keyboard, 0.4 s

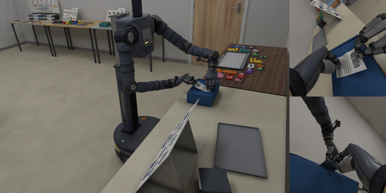R 319 687 1423, 84 26 -48, 18 -96 -21, 0, tips 14 35 125, 20 48 125, 5 52 125, -12 45 120, -28 50 109. L 397 709 1378, -1 100 0, 32 0 95, 0, tips 13 -45 123, 20 -51 125, 4 -51 125, -12 -51 121, -28 -53 109. Base. Camera 1543, -3 48 88, 100 6 0

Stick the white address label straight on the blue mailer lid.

R> a33 r7 w18 z20 thumb 1 -8 -1 index 0 10 0 middle 0 9 0 ring 0 14 1 little -1 13 0
